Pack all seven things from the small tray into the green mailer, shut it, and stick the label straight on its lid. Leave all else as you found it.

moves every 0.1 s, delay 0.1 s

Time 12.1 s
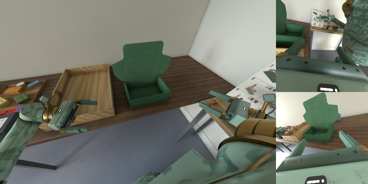C546 R578580318434511574575507566110e597589208 L456587299599510505505501400110e399592224 E472546

hold
E510497
E535491
E569483
E599475
E615471
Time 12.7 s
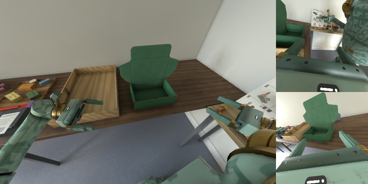C545 R588580309442511581582507557110e595589198 L464587303599510494494501400110e399593235 E478544

E610472
E585478
hold
hold
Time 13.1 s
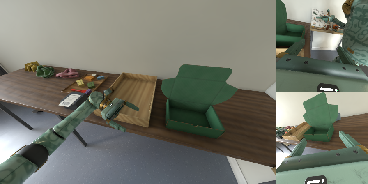C538 R614583263483511598598507516110e572592160 L500590311587510451451501413110e412595279 E504538

hold
hold
hold
hold
hold
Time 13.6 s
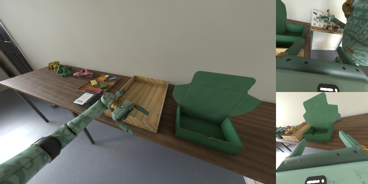C537 R616583253491511599599507508110e566592154 L507590311582510444444501417110e416596286 E508537

hold
L501498501
L503496503500498498500
L506493505500496497500e500498502
L509490508500495496500e499496503
L511486512501494495500e501495505
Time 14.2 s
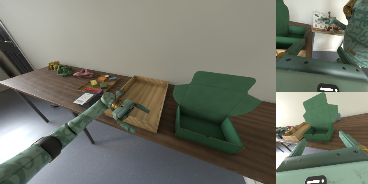C537 R616584254491511599599507508110e566592154 L508588313585507447447503415110e417596286 E508537

L513483515500492494500e502496505
L515480518499490493500e501495505
L516476521498488492500e501494506
L517473526497486491500e502493506
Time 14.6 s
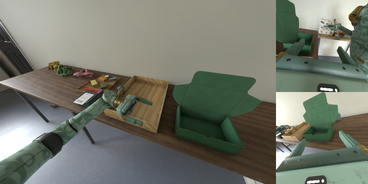C537 R616583254491511599599507508110e566592154 L514581320591499458458507410110e417593288 E508537

L517471529496484490500e502493507
L516468534494483490500e502492507
L514468538492481490500e502491508
L511468542490479491500e502490508
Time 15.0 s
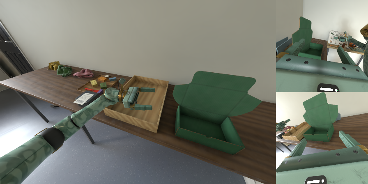C537 R616583254491511599599507508110e566592154 L521569332596484479479505402110e418590291 E508537

L509469546488478491500e502489508
L505472548486477492500e503489509
L502477551484476493500e502488509
L497483553482476494500e502488509
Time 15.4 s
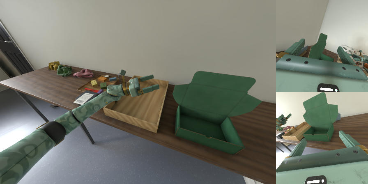C537 R616584254491511599599507508110e566592154 L524557352595472513510487401110e419585295 E508537

L494491553481475496500e503487509
L490499552479475498500
L486506549478475500500
L482514545477475502500e503485508
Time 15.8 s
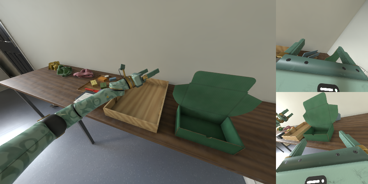C537 R616583254491511599599507508110e566592154 L522554373583477551540460418110e421579299 E508537

L479521539476475504500
L478528531475476506500
L475530524476477508500
L473533517477479510500
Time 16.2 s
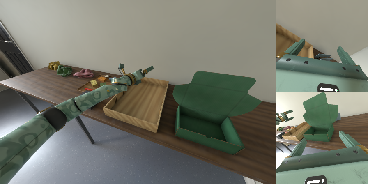C537 R616584254491511599599507508110e566592154 L513563389560503580566441453110e422573302 E508537

L470534510478480512500
L469533502479481514500
R500499499 L469530496480483515500e503484506
L469525492481485515500e503483506
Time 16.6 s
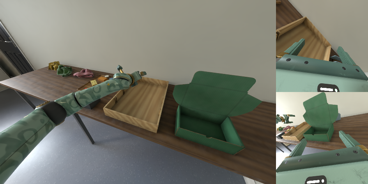C537 R616584254491511599599507508110e566592154 L501577392533538587583445492110e423568305 E508537

L468522489482486516500e503484505
L470518486484488516500e503487504
L472513485486490515500e503487504
L474509485488492515500e502488503
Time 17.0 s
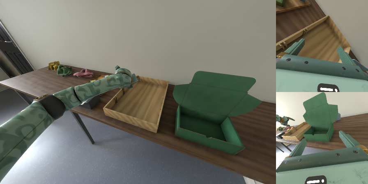C537 R616583253491511599599507508110e566592154 L488586387506562578592466519110e423561307 E508537

L475506486489493514500
L478503487491494512500
L482501489492495511500
L485500491494496510500
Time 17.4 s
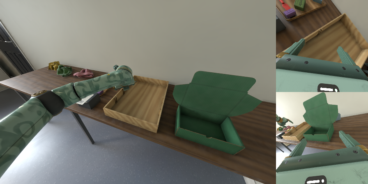C537 R616583253491511599599507508110e566592154 L479588382487572568594487531110e423558307 E508537

L488499492495498508500
L491499494497498505500
L494499497498499503500
L498499498
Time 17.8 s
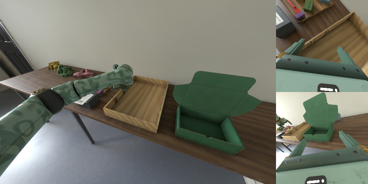C537 R616583253491511599599507508110e566592154 L474588379477574563594499535110e424556308 E508537

hold
hold
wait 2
R499499503501500502500
R499497507502499506500
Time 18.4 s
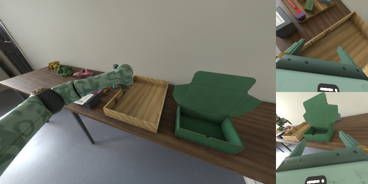C537 R616583254491511599599507508110e566592154 L474588379477574563594500535110e424556308 E508537

R499495512504498510500e512502502
R499494516505497513500e517501503
R498493521505496517500e521502504
R497492525505495522500e525504508 L499499500
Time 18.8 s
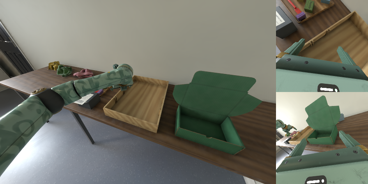C537 R616582259486504599597522512110e570593155 L474588379477574563594500535110e424556308 E508537

R497492529505494526500e529504510
R496493532504493530500e532503512
R494494535502492534500e535501515
R493496538499491537500e538499517
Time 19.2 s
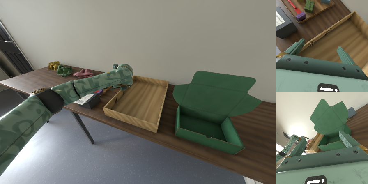C537 R614579272478491597579556523110e582595159 L474588379477574563594500535110e424556308 E508537

R491499541496490540500e541497520
R489505544492489542500e544495524
R481505550491488534500e546495533
R468497553495488514500e546497543
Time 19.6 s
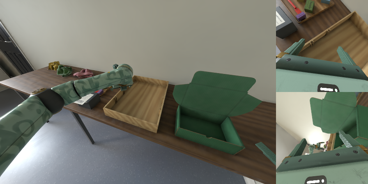C537 R610580290471484594532591525110e599594168 L474588379477574563594500535110e424556308 E508537

R458486551502488493500e544496550
R455481547507489481500e542491554
R456479541509490475500e539482554
R460479535510492472500e537474551
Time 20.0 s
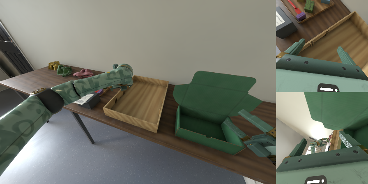C537 R593574312454485588536587534110e617592188 L474588379477574563594500535110e424555308 E508537

R469472530513497475500e530473545
R480462527517505484500e519482537
R489458522517512493500e507494529
R493465519513515497500e501501525
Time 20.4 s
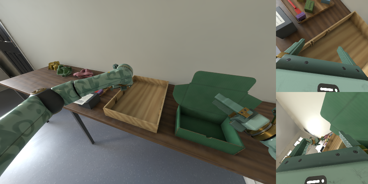C537 R582562324450482585558566548110e629583207 L474588379477574563594500535110e424556308 E508537

R494476517507515496500e500502524
R491487517501514493500e500501525
R486499516495511489500e500500526
R479509516489507491500e498499530
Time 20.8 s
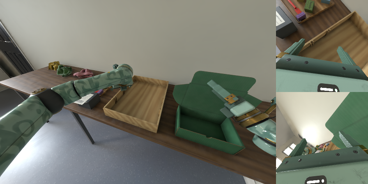C537 R579554332467480592572557538110e629583218 L474588379477574563594500535110e424556308 E508537

R471519517483503496500e495500536
R465524517480501499500
R460527513479498498500
R458527507479496495500
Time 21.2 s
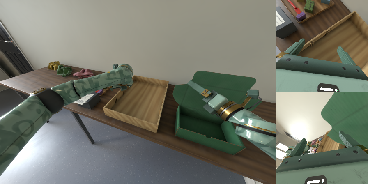C537 R567562339471504595578559521110e627584232 L474588379477574563594500535110e424556308 E508537

R459526501480495491500e492486539
R462526496481494488500e493482537
R466525491483494485500e493479534
R472524488485493483500e492479531
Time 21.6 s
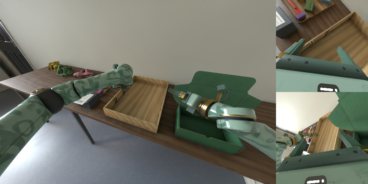C537 R551574340467534588584553511110e624579249 L474588379477574563594500535110e424555308 E508537

R478521487486493481500e492478529
R484519486488494481500e492478526
R490516487490495481500e493477523
R495514487491495482500e494479519
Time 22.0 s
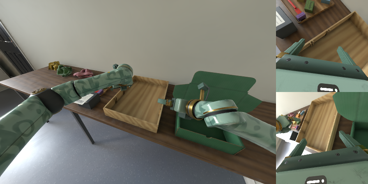C537 R542583334472558577594531511110e620571261 L474588379477574563594500535110e424556308 E508537

R498511489492495483500e494480516
R500508490494496485500e494482513
R502506492496497487500e495484510
R502505493497498489500e496487509
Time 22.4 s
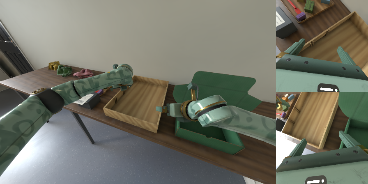C537 R541587330482570569598510515110e618562267 L474588379477574563594500535110e424556308 E508537

R503503495497498492500
R502502497498499495500
R501500498
R500499499500500499500
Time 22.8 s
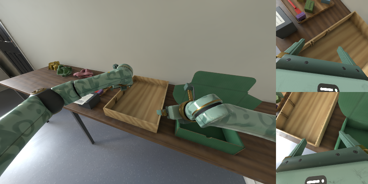C537 R542588328488574566598500517110e616558270 L474588379477574563594500535110e424556308 E508537

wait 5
R500499499
hold
R500499499
hold
hold
B501503501
B503513505
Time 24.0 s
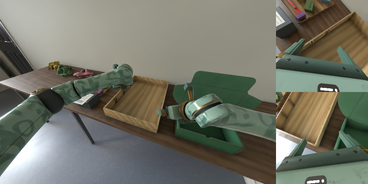C537 R542588328488574566598500517110e616558270 L474588379477574563594500535110e424556308 E508537

B507528511
B510542517
B513552521
L499500500500500500500 B514556523
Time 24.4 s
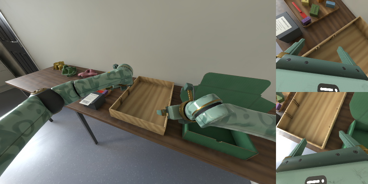C537 R542588328488574566598500518110e616558270 L474588379477574563594500535110e423556308 E508537

B514555522
B512548519
B509538515
B505523510
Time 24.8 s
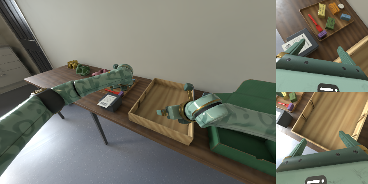C537 R542588328488574566598500517110e617558270 L474588379477574563594500535110e425556308 E508537

B502509504
B502501501
B503500500
B505502501
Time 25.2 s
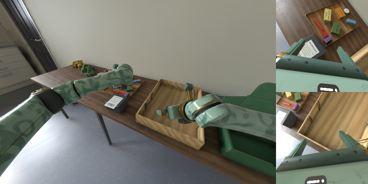C537 R542588328488574566598500517110e616558270 L474588379477574563594500535110e424556308 E508537

B507503502
B510504503
B511504503
B513505503
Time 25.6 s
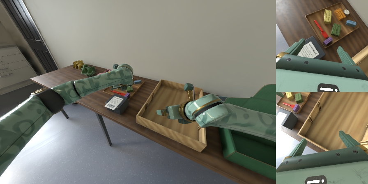C537 R542588328488574566598500517110e616558270 L474588379477574563594500535110e424556308 E508537

B514506504
B516506504
B517506504
B519507505
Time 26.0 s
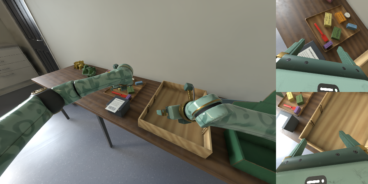C537 R542588328488574566598500517110e616558270 L474588379477574563594500535110e424556308 E508537

B520508505
B521508505
B521508505
B522509506
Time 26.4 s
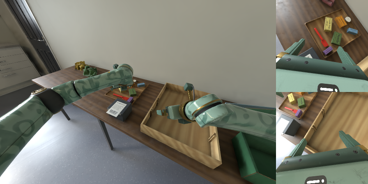C537 R542588328488574566598500517110e616558270 L474588379477574563594500535110e424556308 E508537

B523509506
B523509506
B523509506
B523509506
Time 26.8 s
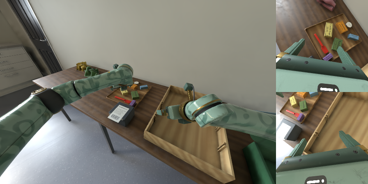C537 R542588328488574566598500517110e616558270 L474588379477574563594500535110e424556308 E508537

B523509506
B523508506
B522508506
B521508506
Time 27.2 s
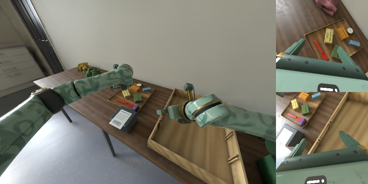C537 R542588328488574566598500517110e616558270 L474588379477574563594500535110e424556308 E508537

B520508505
B519508505
B518507504
B517506504
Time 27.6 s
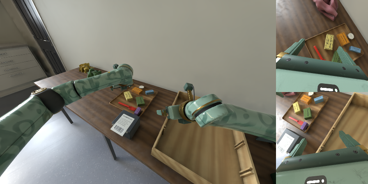C537 R542588328488574566598500517110e616558270 L474588379477574563594500535110e424556308 E508537

B516506504
B514505504
B512505503
B510504503
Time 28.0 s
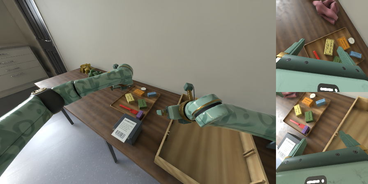C537 R542588328488574566598500517110e616558270 L474588379477574563594500535110e424556308 E508537

B508503502
B507502502
B505502501
hold
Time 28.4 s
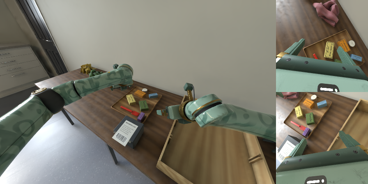C537 R542588328488574566598500517110e616558270 L474588379477574563594500535110e424556308 E508537

hold
hold
hold
hold
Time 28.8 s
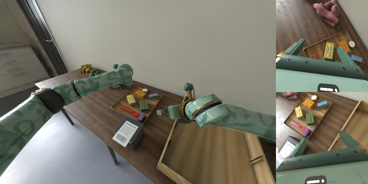C537 R542588328488574566598500517110e616558270 L474588379477574563594500535110e424556308 E508537

hold
hold
R486499513500500500467
R472499527
R465500534
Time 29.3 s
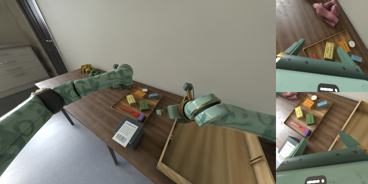C537 R540588330488574566598500517110e614558272 L474588379477574563594500535110e424556308 E508537

R465500534
R466499533
R465498534
R465498534
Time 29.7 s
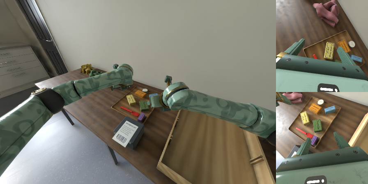C537 R526588344488575566598500517077e599559283 L474588379477574563594500535110e424556308 E508537

R467499532
R479499520
hold
R500498500501500500500
